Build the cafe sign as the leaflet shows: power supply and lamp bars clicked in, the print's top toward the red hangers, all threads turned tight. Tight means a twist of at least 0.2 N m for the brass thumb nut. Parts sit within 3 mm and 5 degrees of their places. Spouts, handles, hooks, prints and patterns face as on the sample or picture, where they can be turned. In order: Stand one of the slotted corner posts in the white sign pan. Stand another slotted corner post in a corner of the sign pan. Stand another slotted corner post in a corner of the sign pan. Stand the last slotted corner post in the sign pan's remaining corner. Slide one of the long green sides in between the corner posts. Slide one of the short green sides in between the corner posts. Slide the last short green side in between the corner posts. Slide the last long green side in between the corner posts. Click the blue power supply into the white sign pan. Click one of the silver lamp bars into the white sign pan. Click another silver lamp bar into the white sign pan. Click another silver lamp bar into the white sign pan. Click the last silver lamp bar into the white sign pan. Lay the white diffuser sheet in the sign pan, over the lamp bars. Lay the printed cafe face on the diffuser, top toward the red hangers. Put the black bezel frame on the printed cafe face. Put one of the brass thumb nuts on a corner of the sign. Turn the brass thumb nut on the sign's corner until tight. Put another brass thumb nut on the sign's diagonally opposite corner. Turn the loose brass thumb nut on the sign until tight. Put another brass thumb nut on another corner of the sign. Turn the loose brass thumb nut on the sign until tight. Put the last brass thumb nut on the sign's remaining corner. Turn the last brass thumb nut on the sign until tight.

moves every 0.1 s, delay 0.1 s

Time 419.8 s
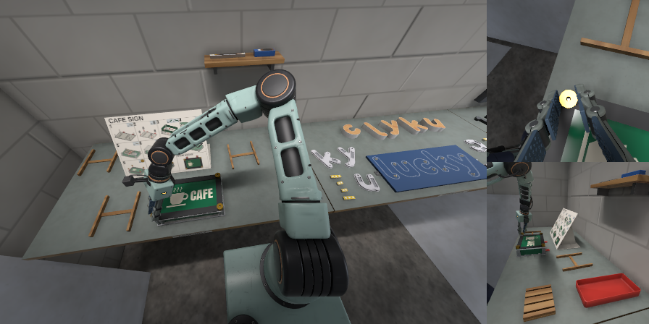C551 R413648308463588470437500578024e519552343 E492550

R500496500
hold
hold
hold
R500503500
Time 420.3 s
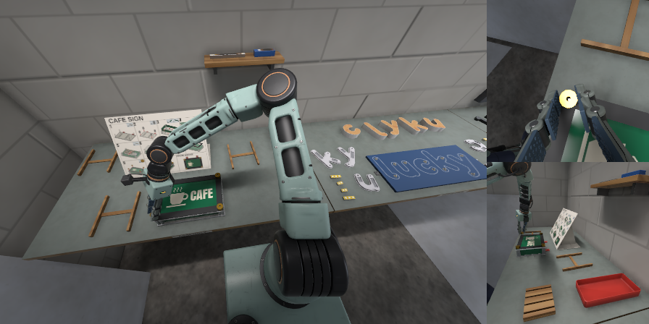C551 R413647308464588470437500578024e519551343 E492550

R500506500
R500507499
R500506499
hold
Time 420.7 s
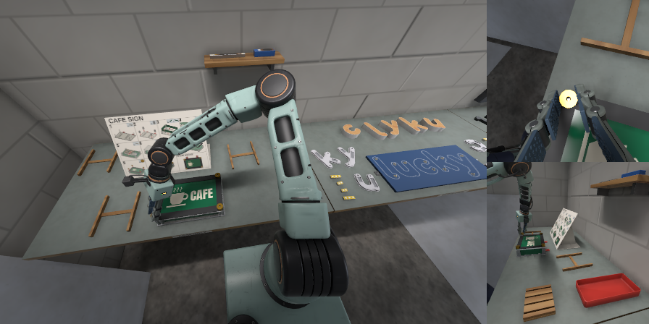C551 R413649308463588470437500578024e519552343 E492550

hold
hold
hold
R499500500500500500510
R499500500500500500509
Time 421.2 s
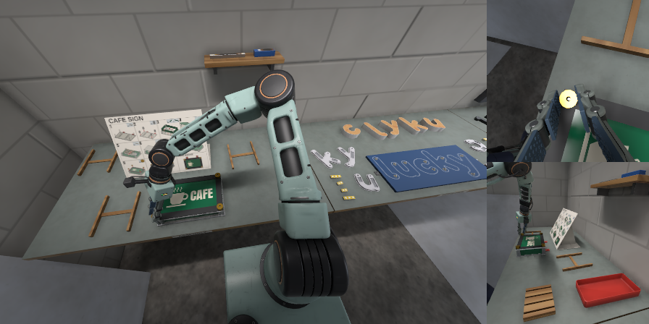C551 R414650308464588470437500578024e518552343 E492550

hold
hold
hold
R500500500501500498500
